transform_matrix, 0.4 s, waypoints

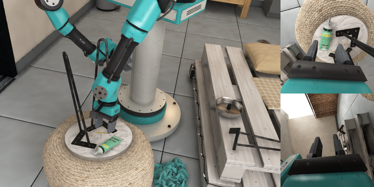R 280 75 529, 30 95 -6, 1 -6 -100, 34. L 621 228 454, 21 10 -97, 5 -99 -9, 52. Camera 1239 767 1221, -68 -43 -59, -58 81 9
right matrix: 0.955 0.007 0.298 0.280 -0.297 -0.062 0.953 0.075 0.025 -0.998 -0.057 0.529; gripper: 0.034
left matrix: 0.976 0.055 0.212 0.621 0.034 -0.994 0.100 0.228 0.216 -0.091 -0.972 0.454; gripper: 0.052

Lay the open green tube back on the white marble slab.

right matrix: 0.955 -0.003 0.296 0.280 -0.296 -0.052 0.954 0.076 0.013 -0.999 -0.051 0.528
left matrix: 0.976 0.070 0.205 0.618 0.047 -0.993 0.112 0.227 0.211 -0.099 -0.972 0.465
